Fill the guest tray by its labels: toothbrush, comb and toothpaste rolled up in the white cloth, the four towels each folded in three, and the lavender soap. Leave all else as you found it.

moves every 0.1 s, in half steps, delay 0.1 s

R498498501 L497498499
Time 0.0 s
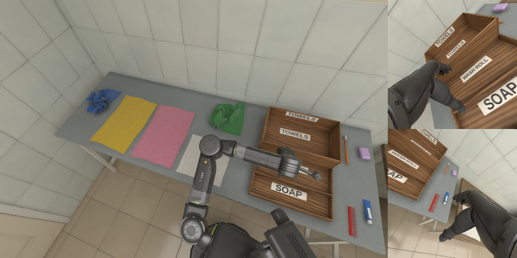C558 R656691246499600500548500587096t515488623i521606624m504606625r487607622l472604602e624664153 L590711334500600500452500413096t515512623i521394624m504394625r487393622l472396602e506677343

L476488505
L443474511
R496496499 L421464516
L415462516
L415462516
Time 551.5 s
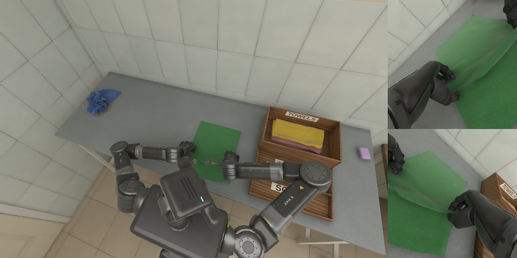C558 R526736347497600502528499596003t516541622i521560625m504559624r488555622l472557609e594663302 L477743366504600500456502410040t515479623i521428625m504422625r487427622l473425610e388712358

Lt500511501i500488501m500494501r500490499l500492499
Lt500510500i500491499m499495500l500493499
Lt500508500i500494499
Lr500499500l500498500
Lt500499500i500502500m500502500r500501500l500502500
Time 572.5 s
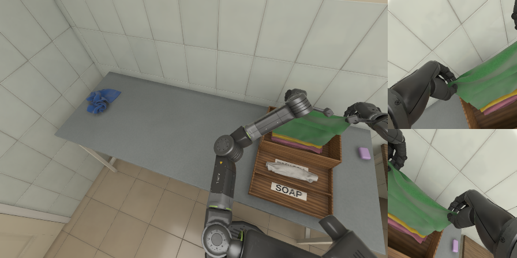C558 R651668365505597524527475593003t516541622i521560625m504559625r488555622l472557609e671645258 L604671389512597522458525413007t516459621i521438625m504437625r488442621l472440609e522671336

R498514501 L497514499
R502512506502500499500 L501512502502500499500
R504510511504500499500 L500510506504500499500
R505506515504500499500 L500506506504500499500
R503506518503500497500 L500506506504502499500
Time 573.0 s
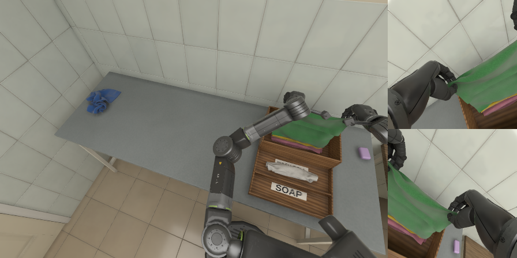C558 R651671367506596526526474593003t516541622i521560625m504559625r488555622l472557609e671647259 L604675390512597523458526413007t516459621i521438625m504437625r488442621l472440609e521673336

R503506518505500496500 L502506508506502498500
R505506515506500498500 L500508508506500498500
R505508517506500498500 L503510510505500496500
R506512519506500498500 L504512511505500496500
R506514519508500498500 L502514514506500498500
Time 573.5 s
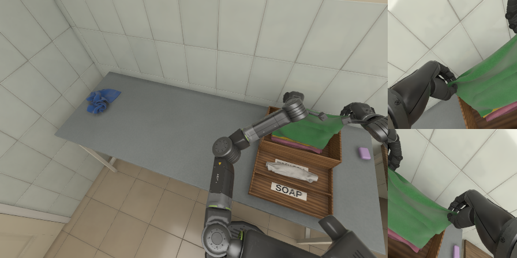C558 R653674372507595530526470592003t516542622i521560625m504559625r488555622l472557609e670649262 L605677392514595527458530415007t516459621i521438625m504437625r488442621l472440609e521675336

R506516519508500498500 L503514516506500498500
R506514519505500496500 L505514515508500498500
R506514519505500496500m501496499 L504514513508500498500
R505514517508500498500 L504514511507500496500
R502514514508500498500 L502514514507500496500e498508501
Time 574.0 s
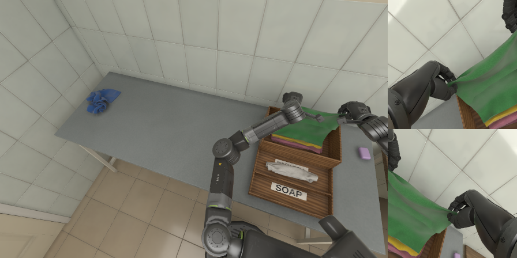C558 R656679379510593535525464590003t516542622i521560625m504559625r488555622l472557609e670654265 L607682397516593533458536417007t516459621i521438625m504437625r488442621l472440609e521679336

R502516512508500498500 L504516513507500496500
R502514514508500498500i499491497l500499500 L502516514508500498500
R504516513508500498500 L502516514506500498500
R504516513507500496500 L502514514508500498500
R504516513507500496500t501510496e496508508 L504516513507500496500
